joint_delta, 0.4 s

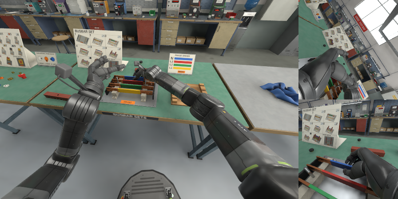R joints 76 7 -68 53 -135 35 -110, 729 62 56, 20 64 -74, 98 -14 15, 18, tips 15 30 125, 21 63 125, 4 63 125, -13 63 122, -28 66 109. L joints 37 21 -25 137 -8 -73 128, 515 119 279, 74 -67 8, -67 -74 6, 96, tips 15 12 123, 23 -106 124, 6 -106 125, -10 -40 67, -22 -39 62. Torso joints 242. Base. Camera 119 -4 479, 67 -5 -74, -6 -100 1

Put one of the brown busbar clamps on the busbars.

R543516507542515561514501t500500500i500500500m500500500r500500500l500500500 L521584524500586475424500t500497501i500502501m500503500r500500500l501501498 B500500500
